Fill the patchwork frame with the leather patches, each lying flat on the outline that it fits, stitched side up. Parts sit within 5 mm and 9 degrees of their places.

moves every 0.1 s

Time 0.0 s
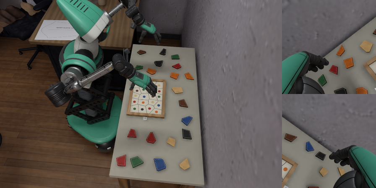C553 R500719423500600501599500488096t515488623i521606624m504606625r487607622l472604602e402706407 L511727527500600500401499511096t515512623i521394624m504394625r487393622l472396602e476704611

hold
R499497500 L499497500
R499492500e498492501 L499492500e504502497
R498485501500500499500e496483501 L498484500500500499500e505500496
R498478501e494474502 L498478500e504494496
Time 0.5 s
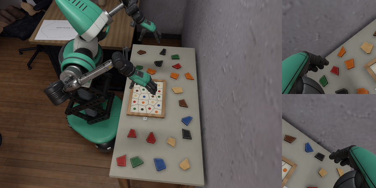C553 R500714424501600501599499488096t515488623i521606624m504606625r487607622l472604602e401703407 L511723527500600500401500511096t515512623i521394624m504394625r487393622l472396602e478705610

R497473500e495469503 L498474501e501489495
R498470500e496466505 L498470501e501487494
R500471500e496467505 L500471500500500500500e500486494
R501477500e496471503 L501477500e498485496
R501478500e497472503 L501479500e498484497
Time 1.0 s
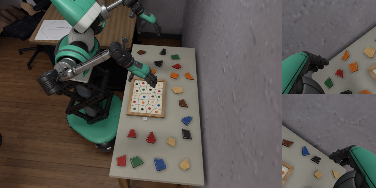C553 R499701424501600501599499488096t515488623i521606624m504606625r487607622l472604602e399688409 L511710527500600500401500511096t515512623i521394624m504394625r487393622l472396602e478698607

R500479500e497473502 L500479500e497484497
R500478501e497473502 L500478500e497484497
R500478500e497473502 L500478500e497483497
R500478500e497473503 L500477500e498483497
R500479500e498474503 L500478500e498485497
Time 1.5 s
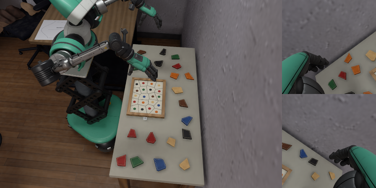C553 R499690424501600501599499488096t515488623i521606624m504606625r487607622l472604602e397674411 L511698527500600500401500511096t515512623i521394624m504394625r487393622l472396602e476689606

R501480500e499476502 L501480500e499486496
R501480500e499476502 L501480500e499486497
R501480500e499476502 L501480500e499486496
R500481500e499477501 L500481500e499487496
R501480500e500476501 L500481500e500488495
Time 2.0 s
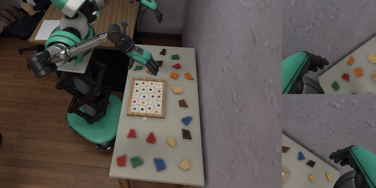C553 R500680423501600501599499488096t515488623i521606624m504606625r487607622l472604602e397662412 L511688527500600500401500511096t515512623i521394624m504394625r487393622l472396602e476683604

R501482500e500477500 L501482500e500489496
R501486500500500501500e500480499 L501486500500500501500e501493496
Re500489499 L501494500e502500495
Le502504496
hold
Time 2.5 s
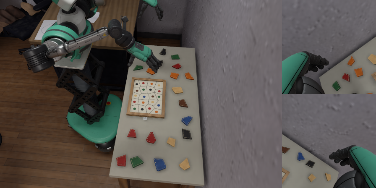C553 R500676423500600501599500488096t515488623i521606624m504606625r487607622l472604602e397654412 L511685527499600501401499511096t515512623i521394624m504394625r487393622l472396602e476680602

hold
hold
hold
hold
B504497500
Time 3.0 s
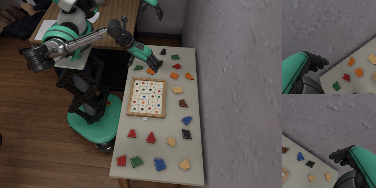C553 R500675423500600501599500488096t515488623i521606624m504606625r487607622l472604602e397654412 L511684527499600501401499511096t515512623i521394624m504394625r487393622l472396602e476681601

B512491501
R502500499 B521485502
B528480502
B533475502
B538472502
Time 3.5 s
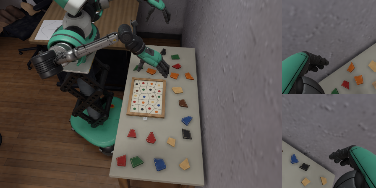C553 R512675414500600500599500488096t515488623i521606624m504606625r487607622l472604602e407654403 L523684518499600500401499510096t515512623i521394624m504394625r487393622l472396602e485681593

B540471503
B540471503
B538472503
B535474503
B530478502
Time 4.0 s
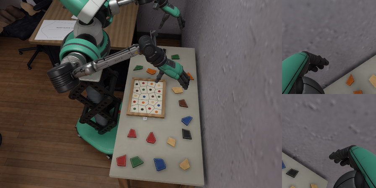C553 R531676399500600501599500489096t515488623i521606624m504606625r487607622l472604602e426654387 L540684503499600501400499509096t515512623i521394624m504394625r487393622l472396602e502681578

B523483502
B516489501
B508495501
hold
hold
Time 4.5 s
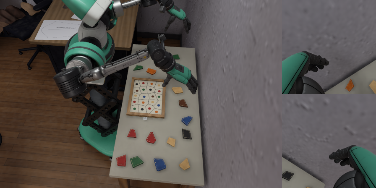C553 R536676395500600501599500490096t515488623i521606624m504606625r487607622l472604602e433654381 L545684499499600501400499509096t515512623i521394624m504394625r487393622l472396602e508680572

hold
hold
hold
hold
hold
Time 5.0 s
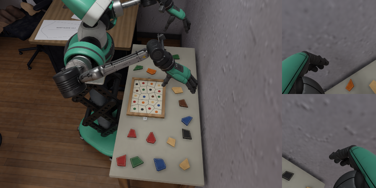C553 R536676395500600501599500490096t515488623i521606624m504606625r487607622l472604602e433654381 L545684499499600501400499509096t515512623i521394624m504394625r487393622l472396602e508681572

hold
hold
hold
hold
Li501500500r500507501l500501501
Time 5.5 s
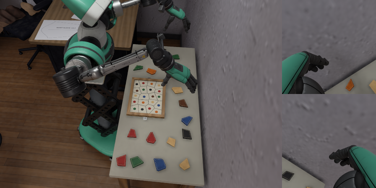C553 R536675395500600501599500490096t515488623i521606624m504606625r487607622l472604602e433654381 L545684499499600501400499509096t515512623i521394624m504394625r487393622l472396602e508680572

Li502500500m501500500r500533498l502518507
Li502500500m502500500r502562474l505549500
Lr502555453l507563474
Lr503532452l505544454
Li501500500l503517458
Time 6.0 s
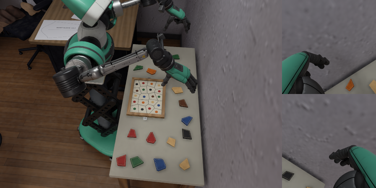C553 R536675395500600501599500490096t515488623i521606624m504606625r487607622l472604602e433654381 L545684499499600501400499509096t515512623i523394624m506394625r490460575l478462572e508680572

Lr500501491
Lr500500497l501500496
Lr501500498l501500498
Ri501500500r500494501l500499500 Lr500500498
Ri502500500m501500500r500467498l502482507 Lr500500498
Rm502500500r502438474l505451500 Lr500500498l500499499
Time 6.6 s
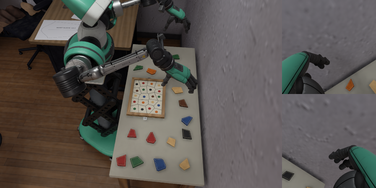C553 R536675395500600501599500490096t515488623i522605624m504606625r487585622l473594607e433654381 L545684499499600501400499509096t515512623i524395624m506394625r490461568l479462560e508680572

Ri502500500m502500500r502444453l507437475
Rr503468451l505456455
Rl503483458 Lr500499499
Rr500499490l500499479
Rl501500496
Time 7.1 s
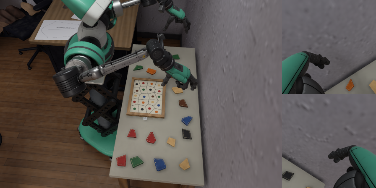C553 R536675395500600501599500490096t515488623i524605624m506606625r490539570l478538562e433654381 L545684499499600501400499509096t515512623i524395624m506394625r490460567l479461559e508680572

R498503499t500505501i500492501m500495500r500501496l501501497 L500503503500502500500t500495501i500508501m500505500
R494510497t500510501i500486501m500489500 L499510508500505500500t500490501m500510500e496503515
R488521493t500511501i500486501m500488500 L499520516500510500500t500492501i500507501m500505500
R480533489500499500500t500513500i500489500m500488500 L499530525500516500500t500495500m500505500
R476540487t500512500i500496500m500488500 L499536530500520500500t500496501i500503500r500500499
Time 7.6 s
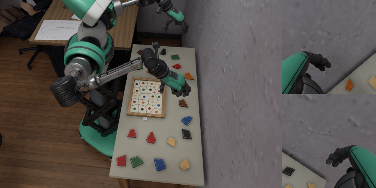C553 R530685392500600501600500490072t515502624i524588626m506592625r490540566l479540559e429662377 L545693506500600501403499526085t515503624i524403626m506402625r490460567l479461559e506686582

R477540488500499500500t500506500i500496500m500494500 L498536529500520500500t500499500i500501500m500502500
R479537489t500506500i500496500m500495500 L498534527500518500500m500501500
R480537490499498500500i500499500m500499500e515596492 L499535527500517500500
R478542488t500501500e516605504 L500539530500519500500t500501500
R473549484500499501500t500501500i500499500m500499500e505595517 L500544534500521500500
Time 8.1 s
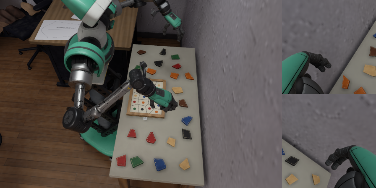C553 R520705386502600501600498493061t515509624i524586626m506586625r490540566l479540559e430705371 L544712520500600501417500556084t515502624i524404626m506403625r490460566l479461559e494699602

R469553482500499502500t500505500i500496500m500497500r500500498l500500499 L499547539500523500500
R466556482t500501500i500501500m501500500r501500500l500499500 L497550541500525500500
R465558481499499502500i500499500m500499500 L497552542500526500500
R465559481499499501500r500500501 L498553542500526500500
R466559481499498501500 L499553541500526500500
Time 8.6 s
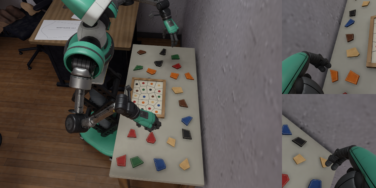C553 R504733378501600501600499495058t515510624i524584626m506584625r490540566l479539559e420739387 L543738541500600500448500585084t515503624i524404626m506403625r490460566l479461559e473704617

R467558481 L500553541500527500500
R467558481 L500553542500527500500
R467558482499499501500 L499553542501526500500e495506501
R467557482499498501500 L499553542501526500500e501509498
R468557482 L499553541500527499500
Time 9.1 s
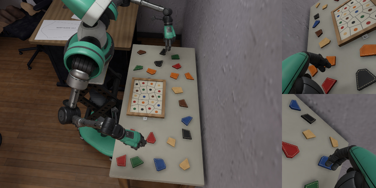C553 R488762369501600500600499498058t515510624i524584626m506584625r490540566l479539559e403751406 L542764562500600500490500599084t515503624i524404626m506403625r490460566l479461559e468707619

R468558482500498501500 L499554541500527500500
R468556483 L499552540500527500500
R472549485 L499545535501525500500
R477539488499499500500 L499537529501523499500
R485526491499498500500 L500524520501518499500
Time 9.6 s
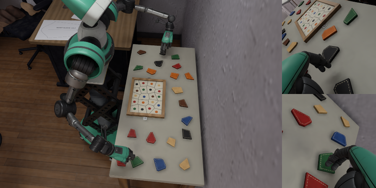C553 R474786362500600500600500500058t515510624i524584626m506584625r490540566l479539559e395753418 L542787579500600499532501595084t515503624i524404626m506403625r490460566l479461559e474717613

R490517495 L500515512501513499500
R496508498 L501506505501507500500
hold
L500500500
hold
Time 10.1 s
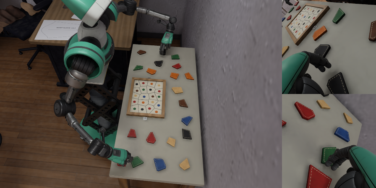C553 R472789361500600500600500501058t515510624i524584626m506584625r490540566l479539559e394753419 L542789581500600500540500592084t515503624i524404626m506403625r490460566l479461559e477719611

hold
hold
L500507503
L500514506
L499517506
L500513503
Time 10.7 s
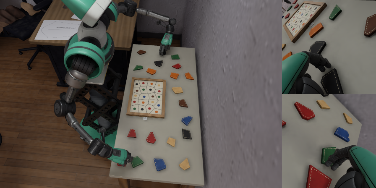C553 R472789361500600500600500501058t515510624i524584626m506584625r490540566l479539559e394753419 L541794583500600500540500592084t515503624i524404626m506403625r490460566l479461559e477721610

L500507500500501499500
hold
hold
L500502500
L500504500m501500500
hold
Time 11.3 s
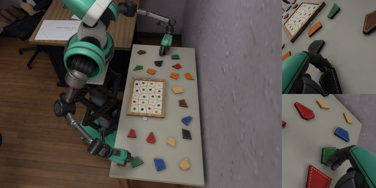C553 R472789361500600500600500501058t515510624i524584626m506584625r490540566l479539559e394753419 L542795583501600500540500591084t515503624i524404626m506404625r490460566l479461559e477721609

hold
hold
L500501501t500495500i500504500m500506501
L500499501
Li500504500
L500501500t500496500i500504500m500505500
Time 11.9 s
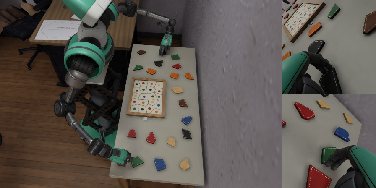C553 R472789361500600500600500501058t515510624i524584626m506584625r490540566l479539559e394753419 L542795583501600500541500591075t515498625i524408626m506408625r490460566l479461559e477721609

L500501500t500496500i500504500m500505500
Lt500496500i500504500
Lt500496500i500504500m500505500
Lt500496500i500504500m500505500
Lt500496500i500504500m500505500
Lt500501500i499500500m500500501
Lt500496500i500501500m500502500
L500500501t500492500i500503500m500503500r500500497l500500497
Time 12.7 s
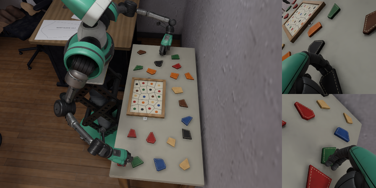C553 R472789361500600500600500501058t515510624i524584626m506584625r490540566l479539559e394753419 L542795583501600500541500591067t515494624i524413626m507413625r490460566l479461559e477721609

L500497501
L499492499i500504500m500504500r500500497
L496485493501499500500m500505500r500500497l501499498
L492481486501498500500r500500497l501499498e490487511
L485479476501496500500l500499498
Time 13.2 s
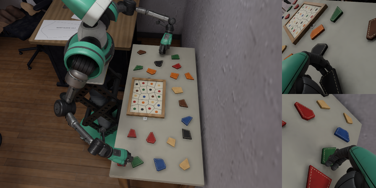C553 R473789361500600500600500501058t515510624i524584626m506584625r490540566l479539559e394753419 L540791581501600501539499592064t515493624i524414625m507414626r490460561l479460555e475719612

L479479465500494500500r500499497l500500498
L472480454500493500500
L468480447501493500500t500492500l500499498
L466481443501493500500
L465484441501493500500r499499499
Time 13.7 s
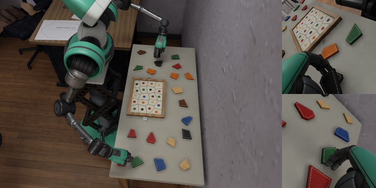C553 R472789361500600500600500501058t515510624i524584626m506584625r490540566l479539559e394753419 L527781558501600503529496596064t515493624i524414625m507414626r490459558l478459552e467712618

L466491442500492500500
L466497442500492500500
L466499442500493500500e507509494
L466500442501493500500e512513490
L466502442501493500500
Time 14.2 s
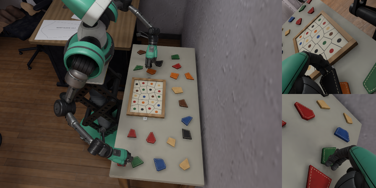C553 R472789361500600500600500501058t515510624i524584626m506584625r490540566l479539559e394753419 L510779529501600506517494598064t515493624i524414625m507414626r490458558l478459552e469715616

L466506443501492500500
L468509445500492500500
L470510450500492500500
L475511458501493500500
L481510468501493500500
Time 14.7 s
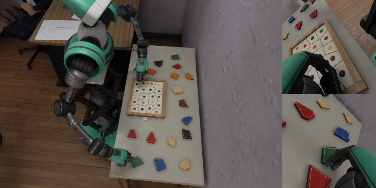C553 R472789361500600500600500501058t515510624i524584626m506584625r490540566l479539559e394753419 L495783504500600508504492600064t515493624i524414625m507414626r490458558l478459552e476730604

L488508478500495500500
L492506487500497500500
L496504494
L499501498500499500500
L501500501
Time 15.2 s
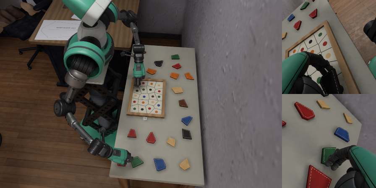C553 R472789361500600500600500501058t515510624i524584626m506584625r490540566l479539559e394753419 L491786497500600509499491600064t515493624i524414625m507414626r490458558l478459552e477735599

hold
hold
hold
L498506501500500497500
L497511503500500495500
L497513503
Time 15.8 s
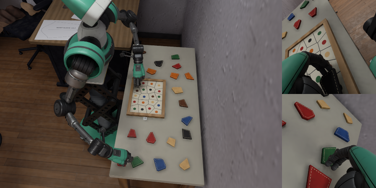C553 R473789361500600500600500501058t515510624i524584626m506584625r490540566l479539559e394753419 L491788497503600509498491600064t515493624i524414625m507414626r490458558l478459552e476736600

L499511501500500498500
L500509500
L500505500
L500502501
L499501501
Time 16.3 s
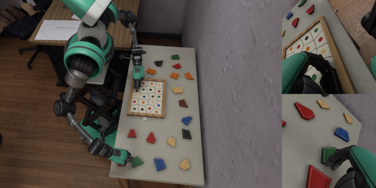C553 R472789361500600500600500501058t515510624i524584626m506584625r490540566l479539559e394753419 L490792498504600509498491600064t515493624i524414625m507414626r490458558l478459552e475736600

L499501501500501500500
hold
L500500501
hold
hold
R499508502501500500500
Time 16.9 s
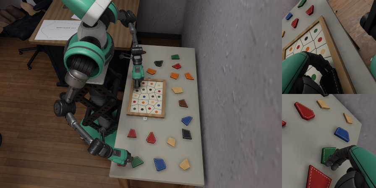C553 R472789361500600500600500501058t515510624i524584626m506584625r490540566l479539559e394753419 L490792498505600508499492600064t515493624i524413625m507414626r490458558l478459552e475736601

R497515503
R497517503 Lt501492500m499504499
R499513502
R500507501
hold
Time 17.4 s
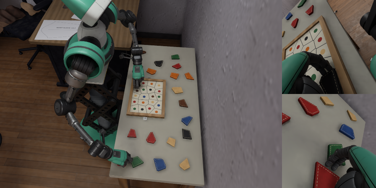C553 R472795362500600501600499501058t515510624i524583626m506583625r490540566l479539559e394754421 L490792498505600508499492600064t516493624i524413625m506414625r490458558l478459552e475736600

Ri500501500
hold
Rm501501500
R500501500t500505500i500495500m500495500 Lt500496500i500502500m500502500
R500500500 Lt500499500i500499500m500500501
R500499500t500505500m500495500 L500499500t500501500m500499500
Rt500504500i500495500m500495500 Lt500502500i500498500m500498500
